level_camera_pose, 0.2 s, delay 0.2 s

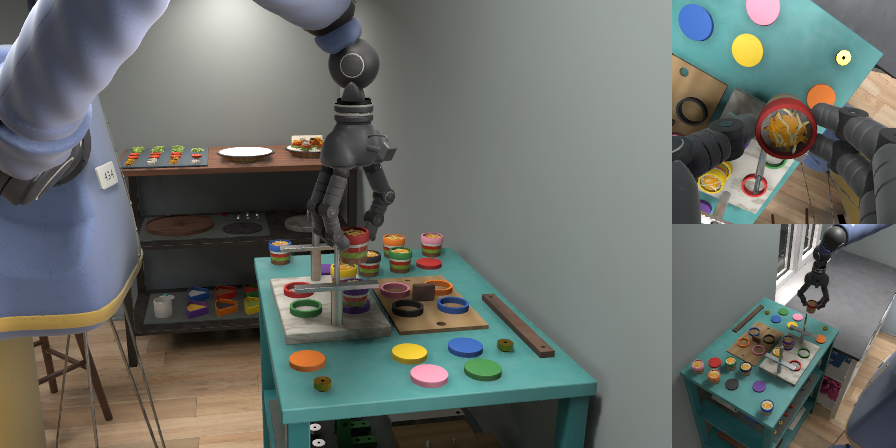R 29 311 1045, 1 100 0, -79 1 -61, 44, tips 0 -33 176, 15 33 178, -15 33 178. Base. Camera 530, 0 27 96, 100 0 0
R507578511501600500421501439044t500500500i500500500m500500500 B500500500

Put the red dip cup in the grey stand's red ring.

R501560526500600500421500439029t500508498i500493499m500494498
